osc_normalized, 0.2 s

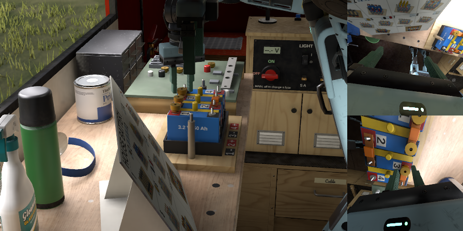R 458 -23 151, 0 0 -100, 90 44 0, 33. L 375 339 345, 0 0 -100, 0 -100 0, 110. Base. Camera 229 1389 669, 16 -91 -39, -99 -17 -2

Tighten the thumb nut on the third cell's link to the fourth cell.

[-0.001, -0.002, 0.001, 0.000, 0.003, 0.686, 0.41, 0.000, 0.000, 0.000, 0.000, 0.000, 0.000, -1.00, 0.000, 0.000, 0.000]
